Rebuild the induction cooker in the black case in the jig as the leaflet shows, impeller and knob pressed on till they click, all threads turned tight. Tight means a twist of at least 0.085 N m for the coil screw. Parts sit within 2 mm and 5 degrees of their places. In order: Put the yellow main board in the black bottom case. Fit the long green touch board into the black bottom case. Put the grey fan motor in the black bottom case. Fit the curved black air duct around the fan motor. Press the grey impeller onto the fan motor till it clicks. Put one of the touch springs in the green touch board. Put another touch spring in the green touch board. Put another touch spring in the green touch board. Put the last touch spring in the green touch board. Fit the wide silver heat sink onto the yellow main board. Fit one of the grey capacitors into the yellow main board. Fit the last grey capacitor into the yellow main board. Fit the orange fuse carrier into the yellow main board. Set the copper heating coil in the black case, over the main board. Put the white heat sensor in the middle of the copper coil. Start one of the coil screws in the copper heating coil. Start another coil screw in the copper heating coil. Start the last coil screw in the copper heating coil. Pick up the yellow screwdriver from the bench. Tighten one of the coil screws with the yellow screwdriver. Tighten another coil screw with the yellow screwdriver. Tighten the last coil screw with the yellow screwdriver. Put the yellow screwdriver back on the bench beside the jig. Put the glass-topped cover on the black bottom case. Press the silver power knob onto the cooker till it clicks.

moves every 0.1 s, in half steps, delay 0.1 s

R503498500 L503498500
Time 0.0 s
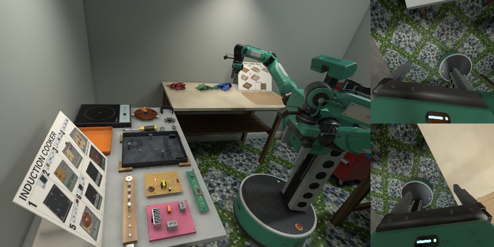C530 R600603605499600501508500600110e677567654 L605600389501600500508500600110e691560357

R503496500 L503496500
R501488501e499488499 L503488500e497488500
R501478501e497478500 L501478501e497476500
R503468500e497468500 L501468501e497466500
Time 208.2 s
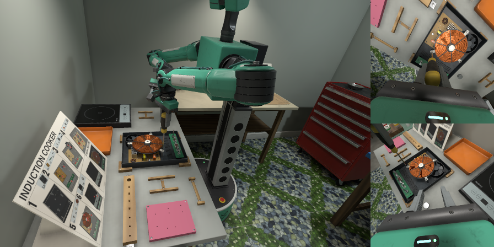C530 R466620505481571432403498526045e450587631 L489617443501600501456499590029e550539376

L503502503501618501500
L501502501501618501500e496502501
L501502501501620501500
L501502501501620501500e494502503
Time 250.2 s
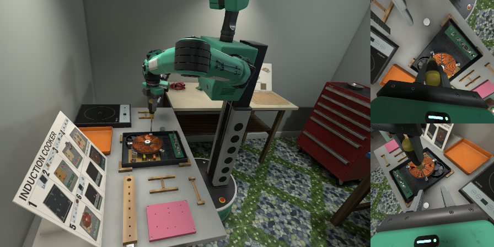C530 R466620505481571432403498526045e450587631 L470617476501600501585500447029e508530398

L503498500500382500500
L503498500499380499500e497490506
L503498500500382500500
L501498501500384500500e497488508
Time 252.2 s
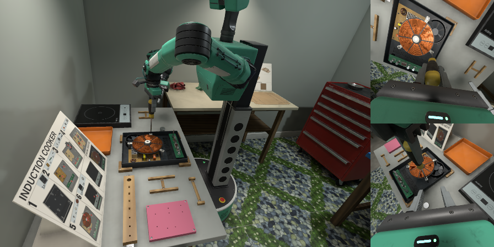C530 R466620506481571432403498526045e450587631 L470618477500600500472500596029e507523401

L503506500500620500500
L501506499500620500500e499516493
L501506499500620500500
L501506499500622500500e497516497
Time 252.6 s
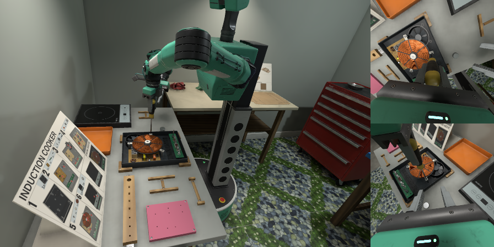C530 R466620506481571432403498526045e450587631 L470618476501600501557499582029e507526400

L501506499501620501500
L503506500500618500500e499516493
L501506501500622500500
L501506501500620500500e496514499
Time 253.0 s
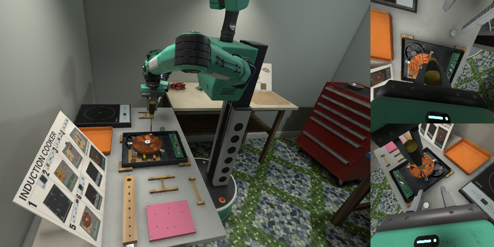C530 R466620505481571432403498526045e450587631 L470618476501600500600499506029e507529399

L501506501500620500500
L501506501501618501500e499516496
L501506499503618500500
L500506500501620499500e499514496
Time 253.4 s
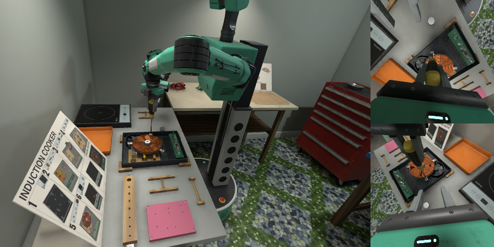C530 R466620505481571432403498526045e450587631 L469618476501600500567499426029e507531398

L501506501500620500500
L503506503501618501500e497510500
L503506500501620501500
L503506500500620500500
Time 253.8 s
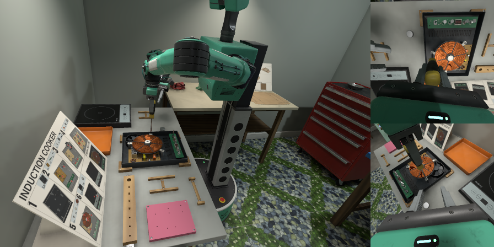C530 R466619506481571432403498526045e450587631 L469618476500600500483500401029e507532398

L501506501500612500500e497512497
L501506501501570499500
L503506500501524499500
hold
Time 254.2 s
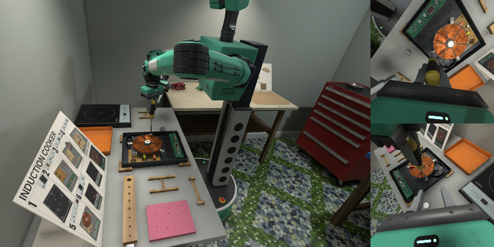C530 R466620505481571432403498526045e450587631 L469619477501600500436500423029e507533398

hold
L503498500500502500500
L503494500500494500500
L501492501500450500500
L501494501500406500500e499490504
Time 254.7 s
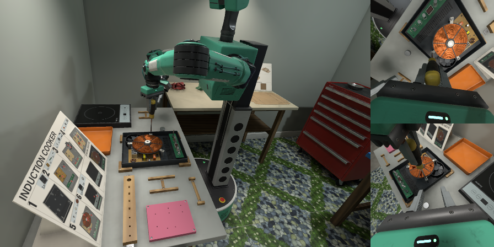C530 R466620505481571432403498526045e450587631 L469618476501600500442500419029e507533397

L503496500500388500500
L503498500500382500500e499490504
L503498500500382500500
L503498500500382500500e500490503
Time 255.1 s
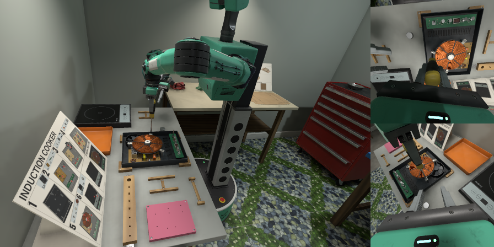C530 R466619505481571432403498526045e450587631 L469618476501600500522500403029e508531398

L503498500500382500500
L503498500500382500500e497490508
L503498500500382500500
L501498501500384500500e497490506
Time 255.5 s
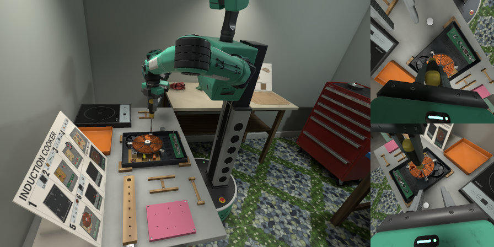C530 R466620505481571432403498526045e450587631 L470618476501600501590500457029e508528399

L503498500500382500500
L503498500500380500500e498490507
L503498500501382499500
L503498503501382499500e497488508
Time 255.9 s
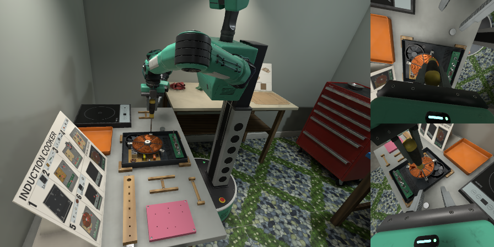C530 R466620505481571432403498526045e450587631 L470618476500600501590499543029e508526399

L503498503500382500500
L503498503500384500500e496486510
L501498501500380500500
L501498501500382500500e497486508
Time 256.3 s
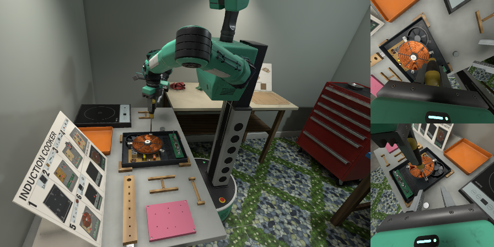C530 R466620505481571432403498526045e450587631 L470618477500600501523499597029e508523401

L503498500500382500500
L501496501500382500500e498484510
L501498501500382500500
L501500501500390500500e496488510
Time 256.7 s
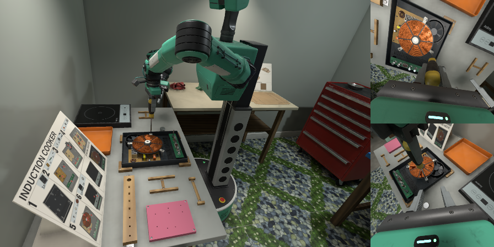C530 R466620505481571432403498526045e450587631 L470618477500600500437500578029e507519403

L501504501500432500500
L503508500501482501500
L503506500501540501500e497510497
L503506500500584500500
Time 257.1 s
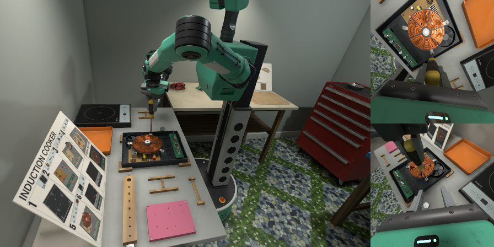C530 R466619506481571432403498526045e450587631 L470618477500600500414500551029e507519404

L501506499500604500500
L501506499500606500500e500518492
L503506500500606500500
L503506500500600500500
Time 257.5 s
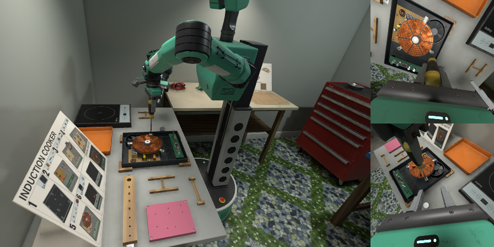C530 R466620505481571432403498526045e450587631 L470619477501600501473499596029e507522402

L503506500500562500500e497512497
L503506500500522500500
hold
L503506500500502500500
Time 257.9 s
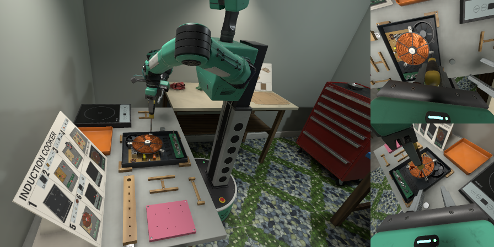C530 R466620505481571432403498526045e450587631 L470619477500600500509499600029e507523402

hold
L501506499500510500500
L501506499500550500500
L501506499500594500500e497516494
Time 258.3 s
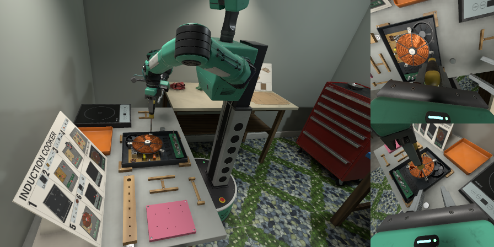C530 R466620506481571432403498526045e450587631 L470619477501600501525499597029e507524401

L501506499501614501500
L503504500501610501500e499514496
L501504501500570500500
L501504501
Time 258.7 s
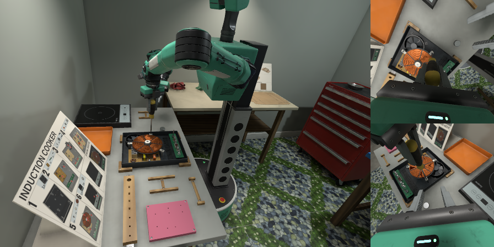C530 R466620505481571432403498526045e450587631 L470619476501600501583499556029e507525400

hold
hold
L503504500501550501500
L503504500501600501500e499516496
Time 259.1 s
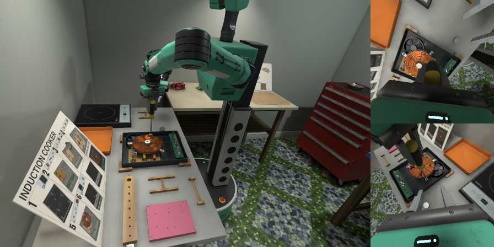C530 R466620506481571432403498526045e450587631 L470619476501600500591499542029e507526400

L500504500500616500500
L501504501500610500500e497514497
L501504501501572501500
L503504500501530501500
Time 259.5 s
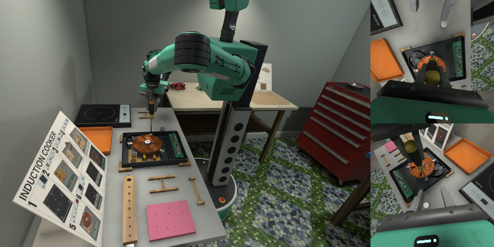C530 R466620505481571432403498526045e450587631 L470619476501600500597499474029e507528399

hold
hold
L501504501500498500500
L501502501500490500500
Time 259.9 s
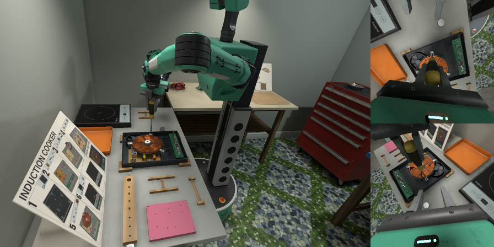C530 R466620505481571432403498526045e450587631 L470619476501600500596499473029e507528399

L501502501500486500500
L503498500501486501500
L503484500501492501500
L503468500501494501500
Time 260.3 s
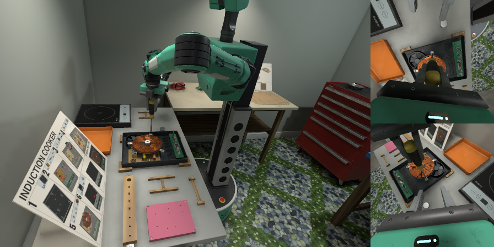C530 R466620505481571432403498526045e450587631 L469618476501600501598499481029e508528399

L501460496506484500500
L497462489510468502500e531488481
L496480482516456502500e539502471
L495496477520448500500e543518464
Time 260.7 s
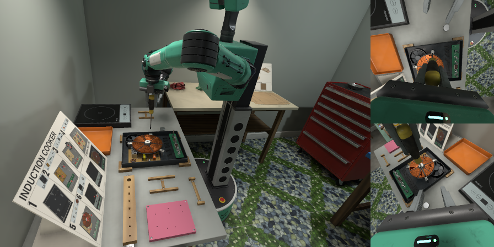C530 R466619506481571432403498526045e450587631 L469611474499600508600501504029e515526394

L495504477523444497500e544526462
L493504476523444497500e546524467
L493504476523444495500
L495504477523444492500
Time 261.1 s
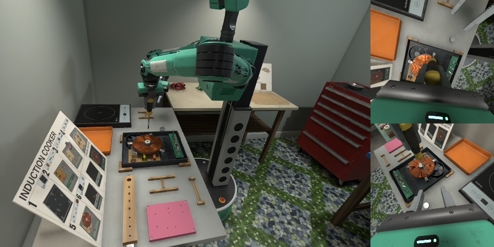C530 R466620505481571432403498526045e450587631 L467612468495597524589494544029e525531386

L495504477523444489500
R500498497500498500497 L495504477523446489500
R496494479501492499500 L495502477526448486500e537524481
R491488456503484500500 L495504477526450483500e536520482
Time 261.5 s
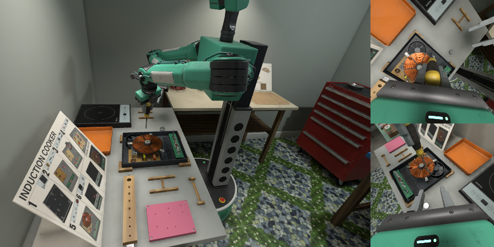C530 R465619503483571432403499523042e449586630 L465613463491592538562475574029e535537381

R485482433503474500500 L495504474524448482500e537520483
R481478421504470499500 L496502476526450481500e536524485
R478474418501468499500 L495500477527452479500e530526488
R481474418499468499500 L495502477527452476500e530524488
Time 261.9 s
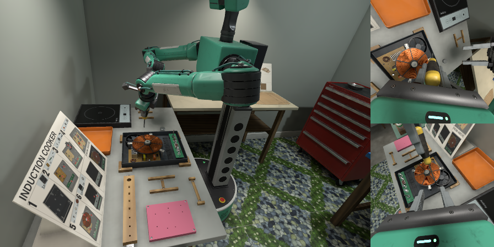C530 R461615487498573432400499502042e442578615 L464614458488585552525452584029e543542377

R480474419497468500500 L493502479527452476500e527520490
R480474422497470500500 L495500480526456475500e521518493
R484478438497476500500 L497500483523466478500e517512495
R489484457496482501500 L497500489517476483500e509508497
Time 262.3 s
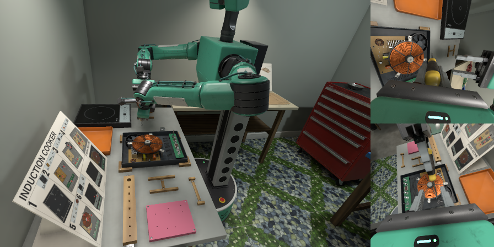C530 R457610469514573433402500480042e439574599 L462615453484576563488435575029e549546375

R495490480 L499498496509486492500e506508497
R500494497497498500500
L504498504500500500500
R503500503
